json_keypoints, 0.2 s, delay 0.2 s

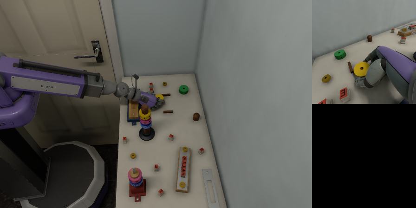R 715 69 22, 56 48 -67, 65 -76 0, 28, tips 15 13 122, 15 76 123, 6 36 86, -8 31 78, -18 32 70. Base. Camera 590 -755 982, 8 63 -77, 99 -15 -2
{"arm": {"points": [647.5, 10.9, 102.2, 699.1, 87.2, 21.6, 730.4, 51.0, 21.6], "thumb": [15.1, 13.2, 122.1], "index": [15.1, 76.2, 122.7], "middle": [6.4, 35.9, 85.9], "ring": [-8.5, 31.4, 77.6], "little": [-18.1, 32.1, 69.6]}, "base": [0.0, 0.0, 0.000]}

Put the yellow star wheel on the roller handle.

{"arm": {"points": [646.4, 9.8, 113.9, 703.8, 79.3, 33.3, 723.4, 56.6, 33.2], "thumb": [16.2, 32.5, 119.1], "index": [16.5, 57.7, 121.1], "middle": [6.4, 33.0, 78.9], "ring": [-8.3, 29.6, 70.9], "little": [-15.9, 30.7, 62.4]}}
